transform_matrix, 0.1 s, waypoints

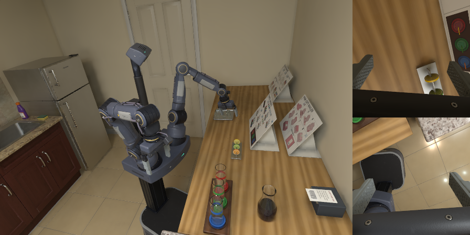R 403 -365 433, 0 0 -100, 0 -100 0, 110. L 332 491 207, 15 21 -97, 99 -4 15, 110. Base. Camera 908 -803 991, -57 67 -48, 80 59 -13
right matrix: 1.000 0.001 0.004 0.403 0.001 -1.000 0.001 -0.365 0.004 -0.001 -1.000 0.433; gripper: 0.110
left matrix: 0.007 0.988 0.152 0.332 0.976 -0.040 0.214 0.491 0.218 0.146 -0.965 0.207; gripper: 0.110
base: 0.000 0.000 0.000

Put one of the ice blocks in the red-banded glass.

right matrix: 1.000 0.001 0.004 0.402 0.001 -1.000 0.001 -0.366 0.004 -0.001 -1.000 0.433
left matrix: -0.082 0.991 0.109 0.303 0.982 0.061 0.181 0.541 0.172 0.122 -0.978 0.202
